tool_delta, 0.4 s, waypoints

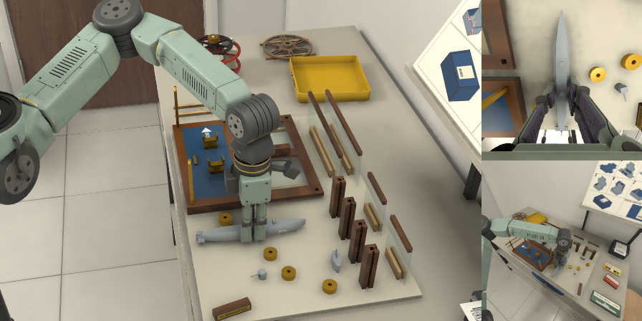R 19 858 875, 0 100 0, 18 0 -98, 22. Base. Camera 891, 0 62 78, 100 0 0

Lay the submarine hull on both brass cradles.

R495471378500500476479
